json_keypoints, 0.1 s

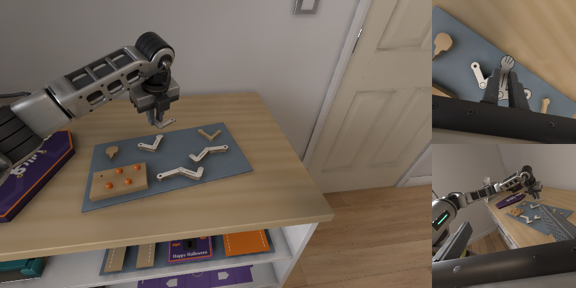R 385 -233 313, 3 100 -7, 99 -4 -11, 110. L 579 294 86, 23 29 -93, 79 -61 1, 14. Camera 124 18 402, 76 17 -63, 21 -98 0
{"right": {"points": [381.1, -352.4, 321.7, 320.1, -230.3, 320.6, 449.2, -235.2, 306.2]}, "left": {"points": [551.6, 259.4, 197.8, 593.0, 283.6, 86.5, 565.9, 304.7, 86.3]}}

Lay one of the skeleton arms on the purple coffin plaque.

{"right": {"points": [380.8, -352.2, 321.7, 320.1, -229.9, 320.6, 449.2, -235.1, 306.2]}, "left": {"points": [530.6, 310.3, 198.2, 567.2, 337.5, 86.7, 551.5, 350.6, 86.7]}}
